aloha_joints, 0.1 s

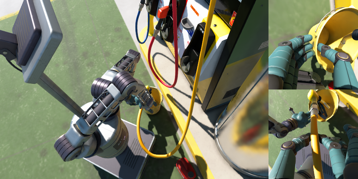R joints -67 82 -5 106 78 23 -7, 132 415 599, -35 25 -90, 93 -2 -37, 0, tips 0 -13 231, 37 124 232, 0 9 235, -37 124 232. L joints 93 91 -12 101 153 56 -35, -31 542 247, 18 32 -93, 81 48 33, 14, tips 0 27 232, 37 -15 234, 0 -15 234, -37 -10 235. Torso joints 26. Camera 612 -152 2184, -33 36 -87, 89 43 -16
[1.628, 1.587, -0.211, 1.765, 2.679, 0.985, -0.607, 0.07, 0.000, 0.027, 0.232, 0.037, -0.015, 0.234, 0.000, -0.015, 0.234, -0.037, -0.010, 0.235, -1.161, 1.431, -0.094, 1.853, 1.360, 0.397, -0.122, 0.00, 0.000, -0.013, 0.231, 0.037, 0.124, 0.232, 0.000, 0.009, 0.235, -0.037, 0.124, 0.232, 0.026]

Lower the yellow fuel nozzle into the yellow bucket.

[1.628, 1.587, -0.211, 1.764, 2.679, 0.985, -0.607, 0.05, 0.000, 0.027, 0.231, 0.037, -0.011, 0.234, 0.000, -0.010, 0.234, -0.037, -0.010, 0.234, -1.154, 1.421, -0.087, 1.864, 1.373, 0.386, -0.142, 0.00, 0.000, 0.009, 0.220, 0.037, 0.124, 0.232, 0.000, -0.026, 0.215, -0.037, 0.125, 0.232, 0.027]
